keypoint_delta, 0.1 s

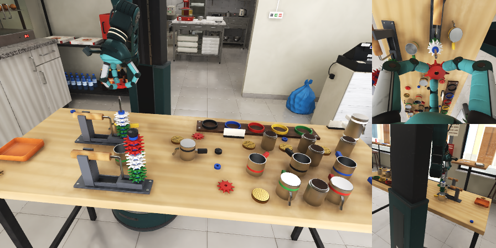R -224 281 715, 0 100 0, 52 0 86, 34, tips 0 -20 135, 24 14 136, -24 14 136. Base. Camera 521, 1 51 86, 100 -3 0

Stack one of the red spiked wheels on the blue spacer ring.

R495508500508500513492500487t500501499i496498498m504498498 B500500500
